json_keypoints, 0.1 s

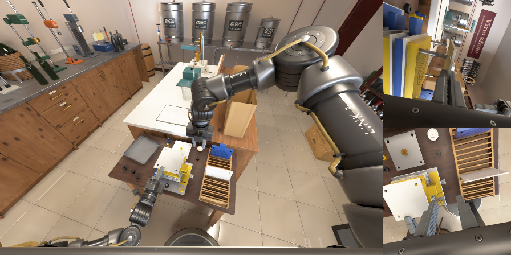R 498 -35 1121, 0 0 -100, -26 -97 0, 34. L 443 157 975, 96 -27 1, 0 0 100, 3. Base. Head 0 46. Camera 131 0 1616, 70 0 -72, 0 -100 0
{"right": {"points": [497.0, -35.1, 1241.3, 504.6, -9.6, 1121.3, 490.6, -61.4, 1121.4]}, "left": {"points": [327.4, 189.0, 973.9, 442.8, 156.5, 986.0, 442.9, 156.5, 963.1]}, "base": [0.0, 0.0, 0.000], "head": [0.001, 0.800]}

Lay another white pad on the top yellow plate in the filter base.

{"right": {"points": [499.2, -37.9, 1240.2, 507.8, -12.8, 1120.1, 491.6, -63.9, 1120.2]}, "left": {"points": [327.4, 189.2, 974.0, 442.8, 156.6, 984.7, 442.9, 156.6, 964.7]}, "base": [0.1, 0.0, 0.000], "head": [0.000, 0.800]}
